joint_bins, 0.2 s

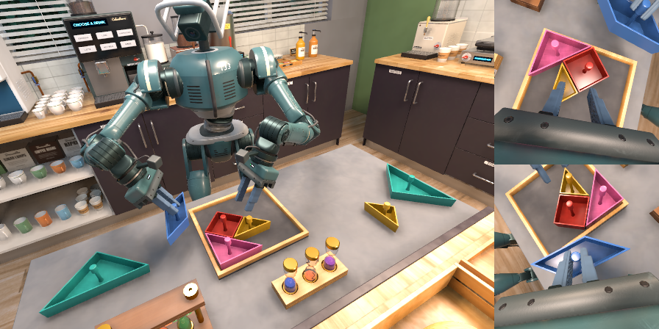R joints 57 36 -41 84 -97 90 -46, 544 -161 113, 8 53 -85, 99 -15 0, 15. L joints 55 15 -41 83 -120 89 -24, 560 27 99, 19 -48 -86, -93 -37 0, 40. Torso joints 359. Base. Camera 1091 -29 561, -83 12 -54, 19 98 -8

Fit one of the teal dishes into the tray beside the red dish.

132 122 124 138 113 120 169 0 121 151 137 144 137 131 127 92 128 128 128 128
